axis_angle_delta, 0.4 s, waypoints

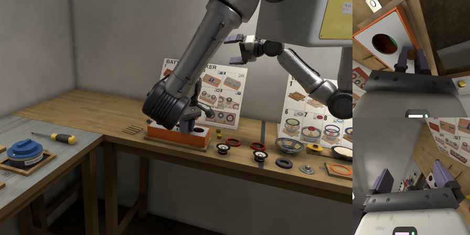R 410 -71 362, 83 52 -21, 12 -54 -83, 94. L 344 161 76, 0 0 -100, -11 99 0, 20. Base. Camera -474 742 519, 78 -50 -37, -52 -85 7

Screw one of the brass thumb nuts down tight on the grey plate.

right position: 0.0 0.0 0.0
left position: 0.1 0.2 -0.1; rotation: 0.00 0.00 -1.00 50.6; gripper: 1.4
base: 0.0 0.0 0.0
